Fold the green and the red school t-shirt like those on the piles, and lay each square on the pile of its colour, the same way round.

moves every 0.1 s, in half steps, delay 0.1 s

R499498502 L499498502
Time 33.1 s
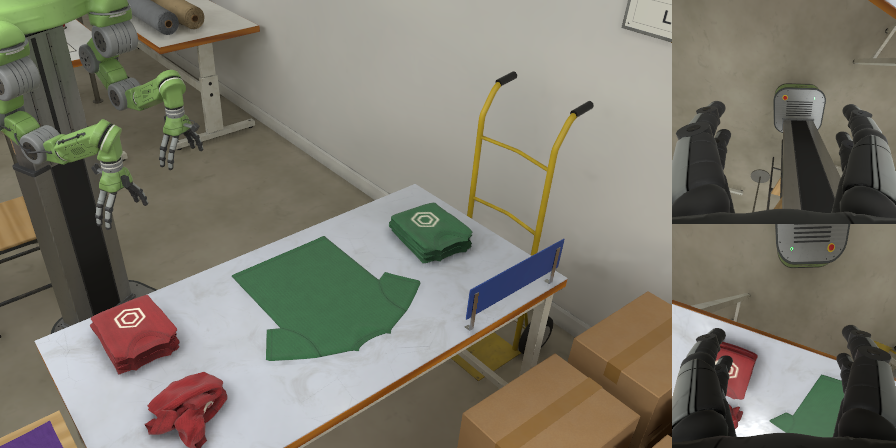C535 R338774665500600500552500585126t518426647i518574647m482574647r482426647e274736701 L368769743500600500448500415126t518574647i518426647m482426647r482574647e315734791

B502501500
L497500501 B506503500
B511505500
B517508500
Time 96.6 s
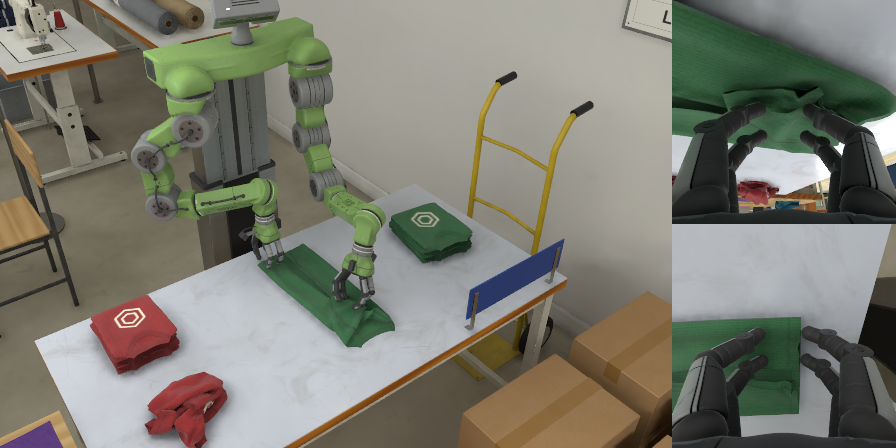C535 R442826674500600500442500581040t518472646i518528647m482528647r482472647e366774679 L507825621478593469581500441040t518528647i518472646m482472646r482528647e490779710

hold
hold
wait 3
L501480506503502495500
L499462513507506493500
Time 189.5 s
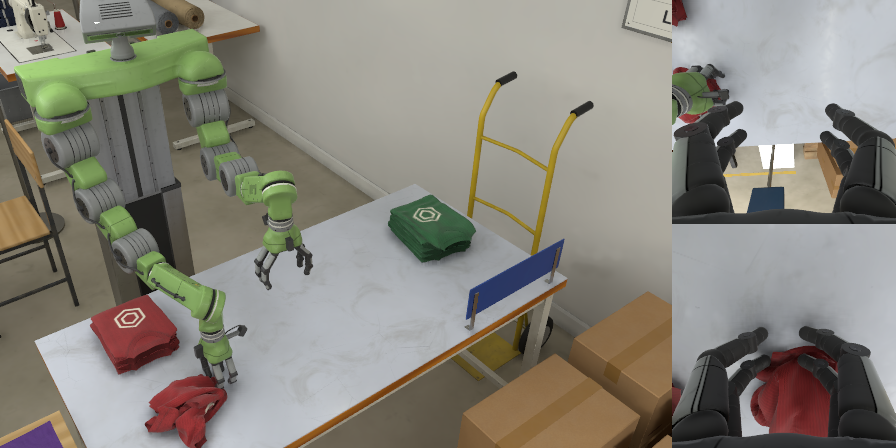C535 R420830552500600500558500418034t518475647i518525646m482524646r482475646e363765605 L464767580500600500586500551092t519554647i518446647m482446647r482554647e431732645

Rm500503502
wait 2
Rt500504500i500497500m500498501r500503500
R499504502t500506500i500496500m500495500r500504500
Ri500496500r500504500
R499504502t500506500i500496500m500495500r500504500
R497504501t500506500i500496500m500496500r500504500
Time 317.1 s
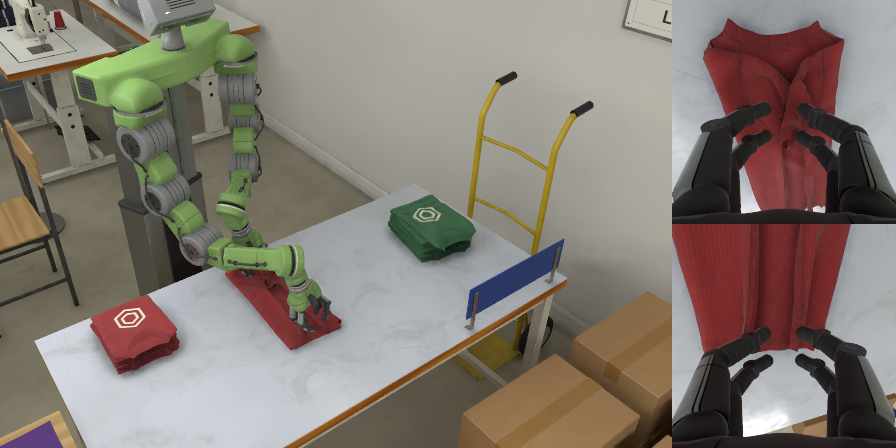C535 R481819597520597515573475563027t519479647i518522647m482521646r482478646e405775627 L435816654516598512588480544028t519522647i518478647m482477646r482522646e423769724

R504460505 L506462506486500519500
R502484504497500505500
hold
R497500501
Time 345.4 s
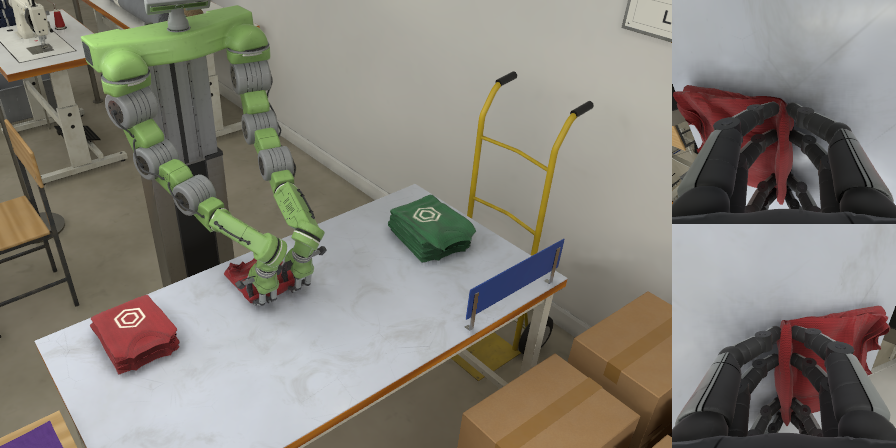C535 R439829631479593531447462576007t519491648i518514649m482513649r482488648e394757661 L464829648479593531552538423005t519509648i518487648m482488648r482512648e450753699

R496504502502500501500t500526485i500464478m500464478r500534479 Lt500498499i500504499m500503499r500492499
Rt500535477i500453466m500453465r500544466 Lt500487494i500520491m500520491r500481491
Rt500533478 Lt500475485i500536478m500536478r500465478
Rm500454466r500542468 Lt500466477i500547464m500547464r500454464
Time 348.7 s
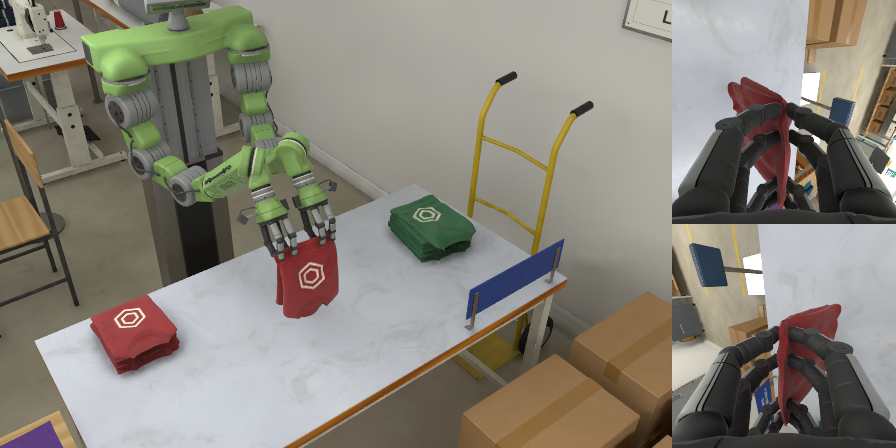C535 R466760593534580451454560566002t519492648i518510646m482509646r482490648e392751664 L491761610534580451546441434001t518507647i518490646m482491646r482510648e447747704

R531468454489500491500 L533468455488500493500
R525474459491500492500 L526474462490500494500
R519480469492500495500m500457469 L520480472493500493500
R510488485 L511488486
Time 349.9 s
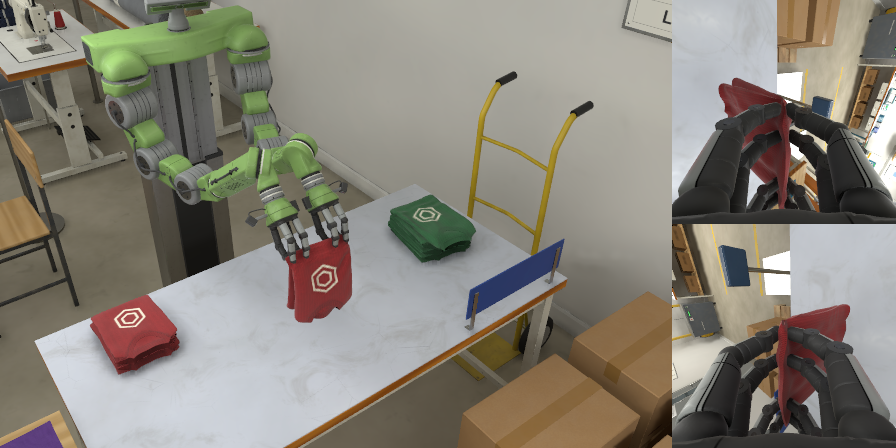C535 R472754583538574445457567561002t519492648i518510646m482509646r482490648e396747660 L498755600538575446543434439001t518507647i518490646m482491646r482510648e450743699

B495486500
B492477500
B489468500
B487461500
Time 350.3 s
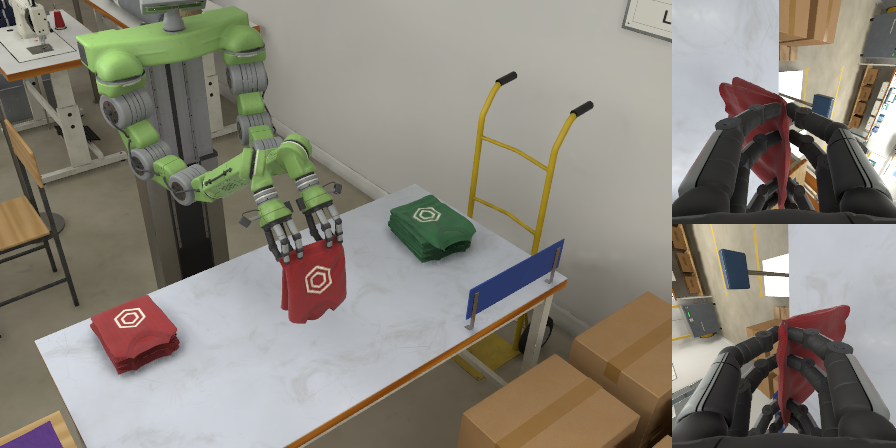C535 R464754581538574445457567561002t519492648i518510646m482509646r482490648e387747657 L490755598538575446543434439001t518507647i518490646m482491646r482510648e441743696

B485454500
B483448500
B481443500
B480440500
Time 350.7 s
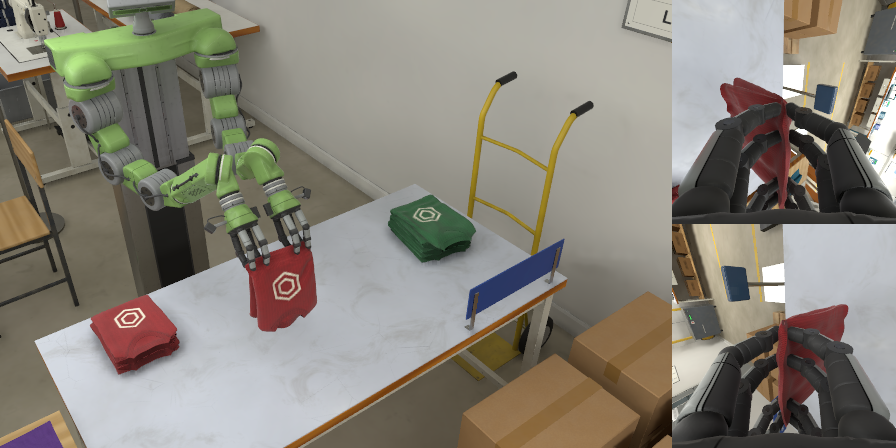C535 R442754574538574445457567561002t519492648i518510646m482509646r482490648e366747651 L468755591538575446543434439001t518507647i518490646m482491646r482510648e419743690

B479437500
B478434500
B477433500
B478435500
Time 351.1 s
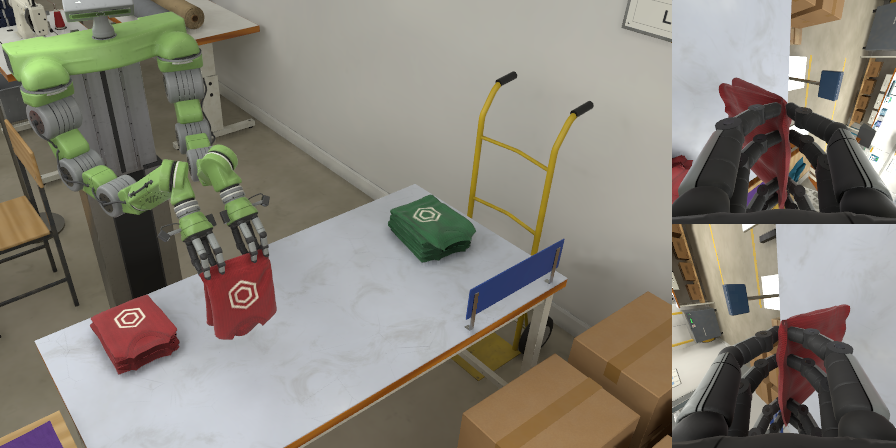C535 R414754566538574445457567561002t519492648i518510646m482509646r482490648e338747642 L440755583538575446543434439001t518507647i518490646m482491646r482510648e391743681

B478436500
B480439500
B481442500
B483447500
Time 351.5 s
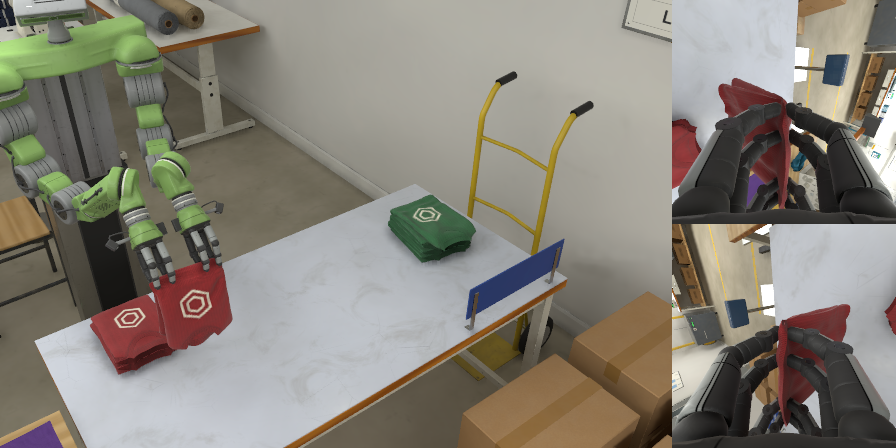C535 R387754557538574445458567561002t519492648i518510646m482509646r482490648e312746634 L413755574539575446543433439001t518507647i518490646m482491646r482510648e365743673

B484453500
B486460500
B489467500
B492475500
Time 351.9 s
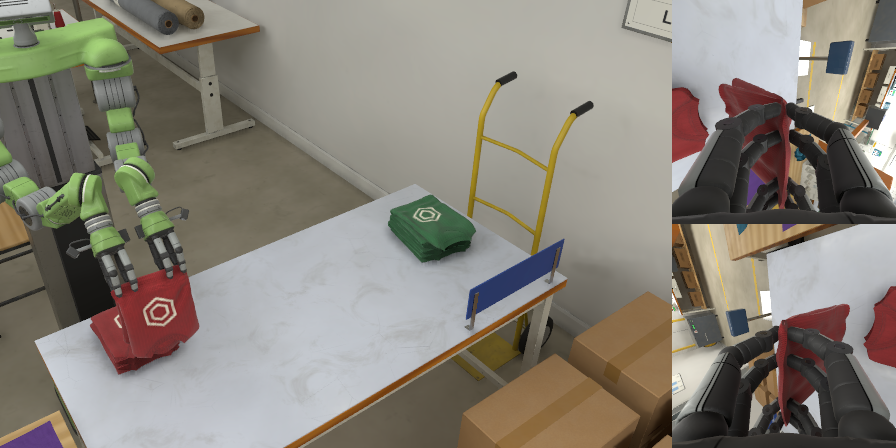C535 R369754552538574445458567561002t519492648i518510646m482509646r482490648e294746629 L394755569539575446543433439001t518507647i518490646m482491646r482510648e347743668

B494483500
B497492500
hold
hold
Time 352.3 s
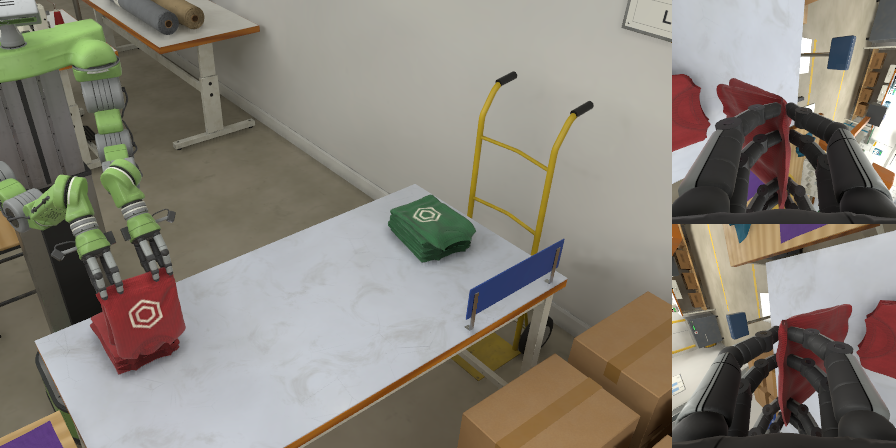C535 R364754550538574445458567561002t519492648i518510646m482509646r482490648e289746627 L390755567539575446543433439001t518507647i518490646m482491646r482510648e343743666

hold
hold
hold
hold
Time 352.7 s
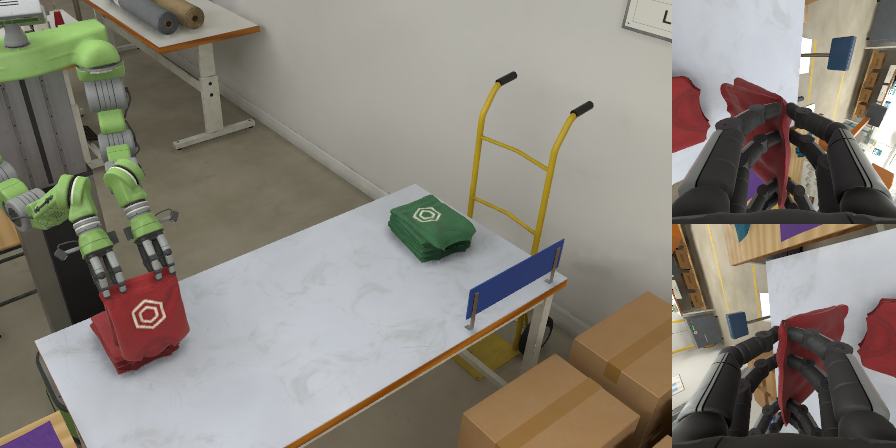C535 R365754551538574445457567561002t519492648i518510646m482509646r482490648e289747627 L391755568538575446543434439001t518507647i518490646m482491646r482510648e343743667

hold
hold
hold
hold
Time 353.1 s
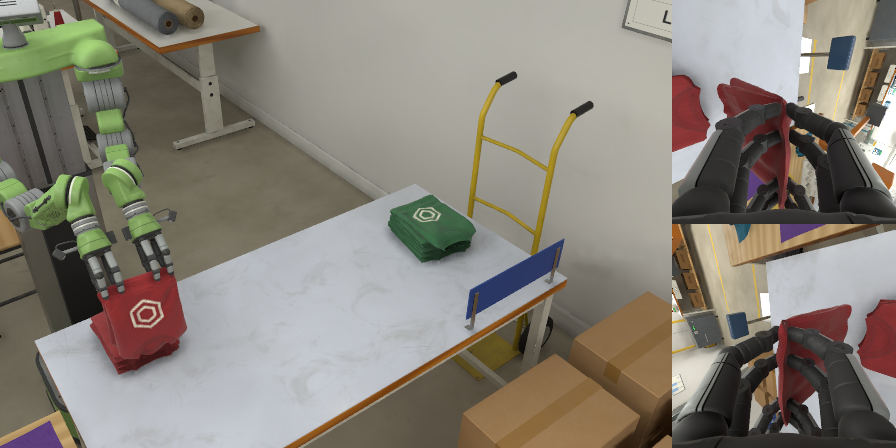C535 R365754551538574445457567561002t519492648i518510646m482509646r482490648e289747627 L391755568539575446543434439001t518507647i518490646m482491646r482510648e342743666

hold
hold
R499508502 L498508503
R502520501500498500500 L498520503
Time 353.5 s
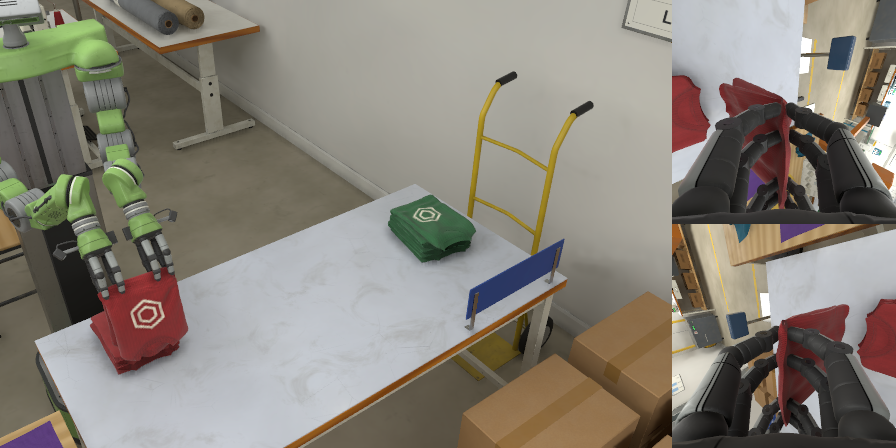C535 R365755550538574445458567561002t519492648i518510646m482509646r482490648e289747627 L391755568539575446543433439001t518507647i518490646m482491646r482510648e342744667

R503534499 L498534503498498499500
R502544501501498498500 L498544503
R500548504499498497500 L496550507
R496548507498498499500 L494546510
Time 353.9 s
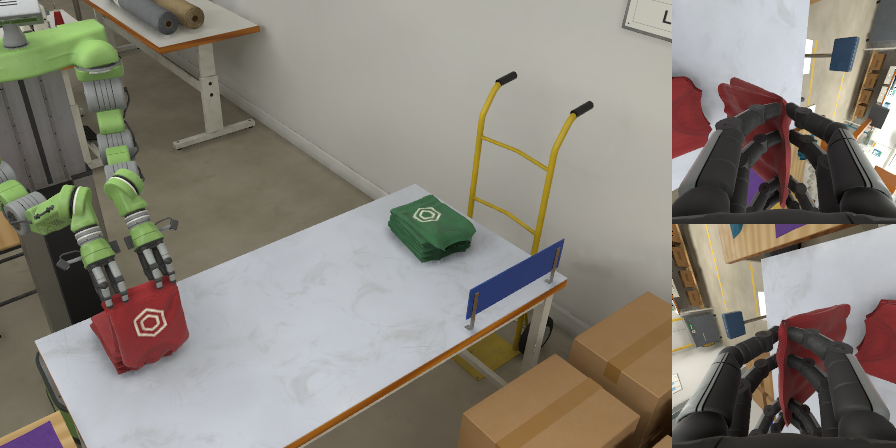C535 R366764550539574446457567561002t519492648i518510646m482509646r482490648e287751628 L391764568539574446543433440001t518507647i518490646m482491646r482510648e341749669

R489544514 L488542516
R483540523t499534477 L483540523
R479534529 L479532529
R477528533 L476528535
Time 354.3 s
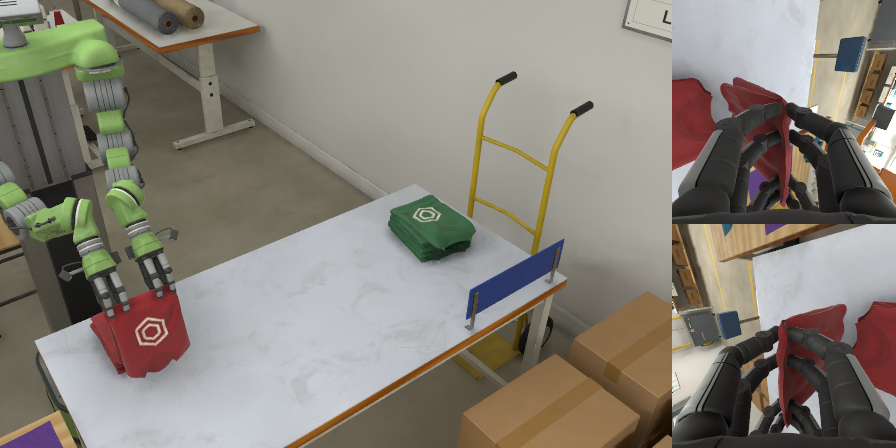C535 R363773554539574446457567560002t519492648i518510646m482509646r482490648e283758633 L388773572539574446543433440001t518507647i518490646m482491646r482510648e339755674

R475524536 L473526535
R474524538 L473524535
R473526535 L475524536500498500500
R474526533 L475526536
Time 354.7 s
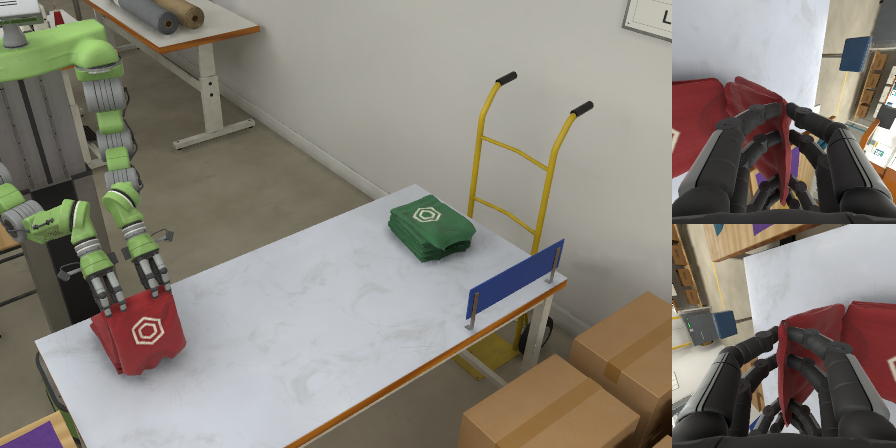C535 R358778562539574446457567560002t519492648i518510646m482509646r482490648e277764639 L382778580540574446544433440001t518507647i518490646m482491646r482510648e335761682

R476526535 L476528535
R475528536 L474528533
R475530536 L476528535
R474530533 L477530533
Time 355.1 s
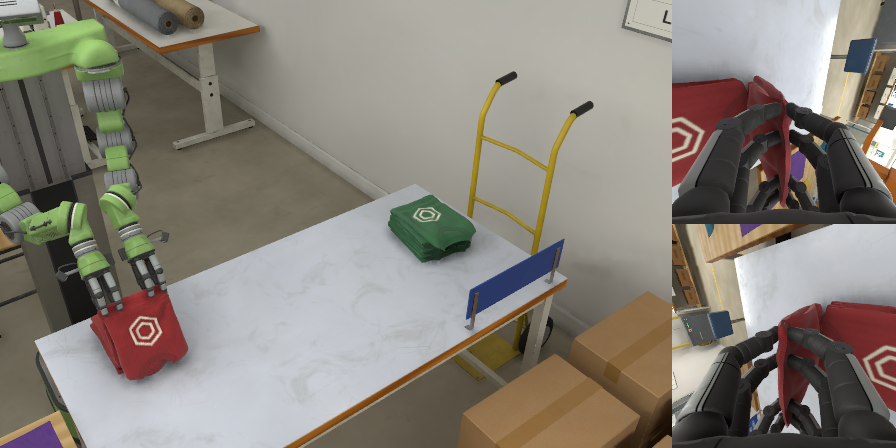C535 R353784569539574446457567560002t519492648i518510646m482509646r482490648e271769644 L377785587540574446544433440001t518507647i518490646m482491646r482510648e332766690

R475532532502500501500 L477532533502500501500
R478532531 L476532530
R478532531 L476532530
R478534531502500501500 L478534531
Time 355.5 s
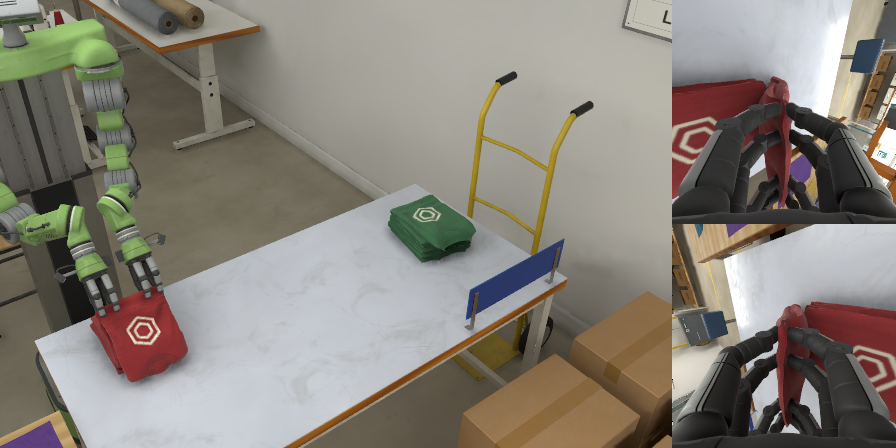C535 R348791575539575446456567561002t519492648i518510646m482509646r482490648e264773650 L372792593539575446544434440001t518507647i518490646m482491646r482510648e329770697

R478532531 L478532531502500501500
R478532531 L478532531
R477532533502500501500 L477532533
R477532533 L477532533502500501500
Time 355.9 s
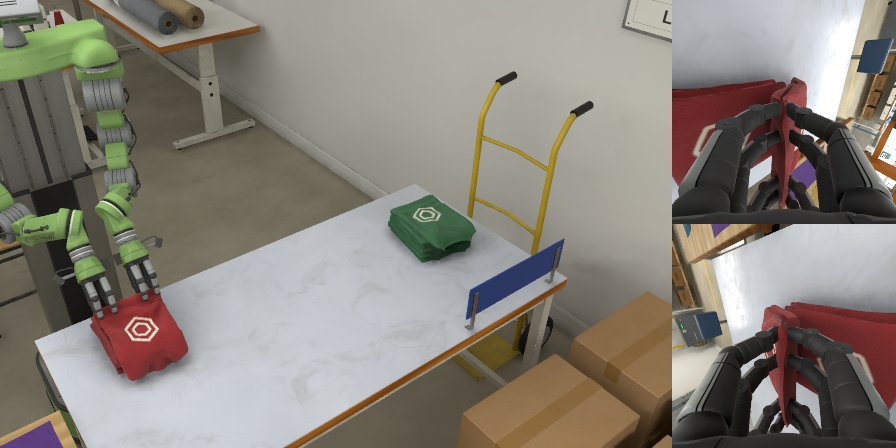C535 R343799582539575447456566561002t519492648i518510646m482509646r482490648e258776655 L368799600539575447544434439001t518507647i518490646m482491646r482510648e326773705

R475532532 L478530531
R475532532502498501500 L478532531
R477530533 L475530532502500501500
R476530535502500501500 L474528533
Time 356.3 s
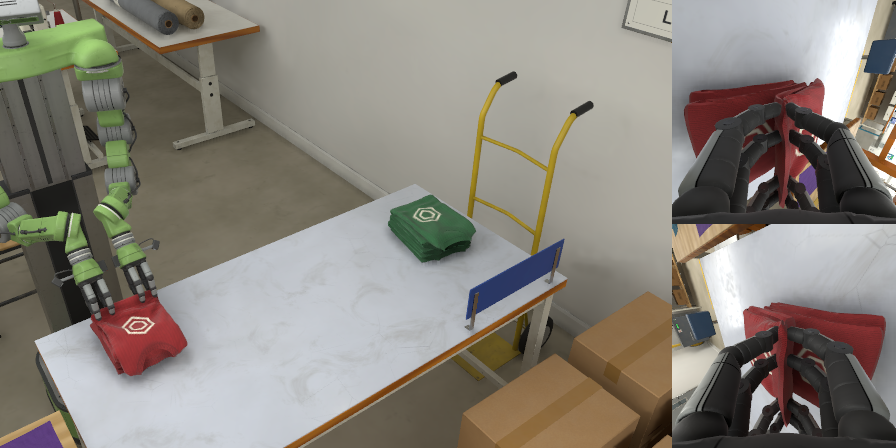C535 R338806588538576448455565562002t519492648i518510646m482509646r482490648e251779660 L363806606538576448545435438001t518507647i518490646m482491646r482510648e324775712

R476528535 L476526535502500501500
R474524533502500501500 L476526535
R479518529503500502500 L479520529502500501500
R485512521 L485514521
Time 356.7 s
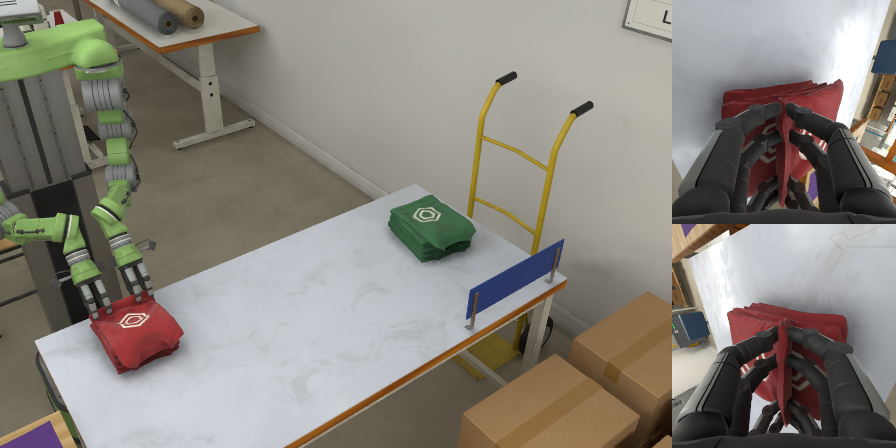C535 R334811595537577449455563563002t519492648i518510646m482509646r482490648e245780664 L358811613538577449545436438001t518507647i518490646m482491646r482510648e322777720

R493508512 L491506511
hold
R499500502 L499500502
hold
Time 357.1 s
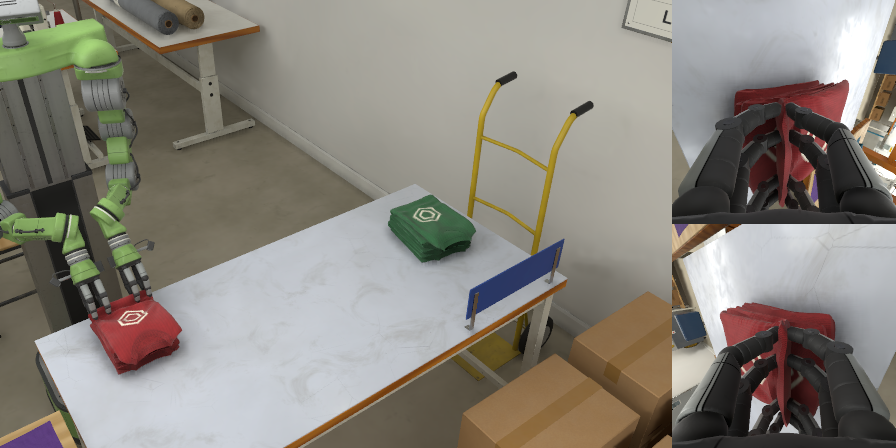C535 R333812596537578449455563563002t519492648i518510646m482509646r482490648e243780664 L357812614538577449546437437001t518507647i518490646m482491646r482510648e322777721

hold
R497500505 L499500506
R496502507 L497502508502500501500
R495506511499500502500 L495504511
R494506513 L494506513
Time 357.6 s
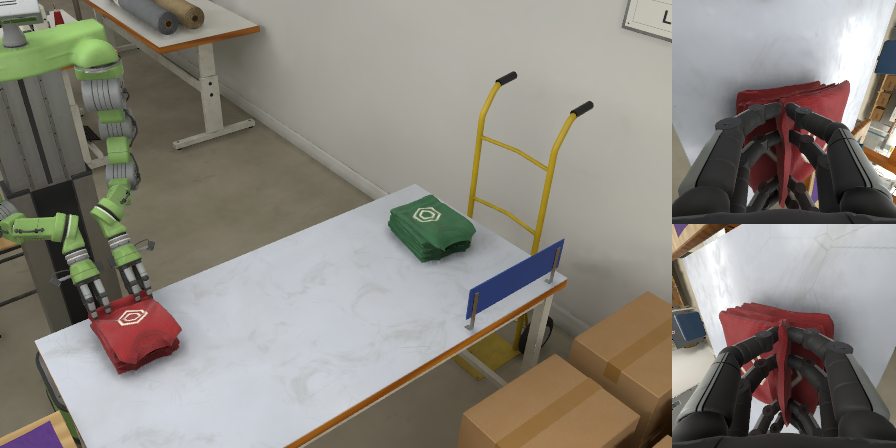C535 R332812597537578449455563563002t519492648i518510646m482509646r482490648e243780665 L357812615537578450546437437001t518507647i518490646m482491646r482510648e322777722

R493506515 L493506515501502503500
R492506516502500501500 L492506516
R490506515 L492506516502500501500
R489506514 L490508515
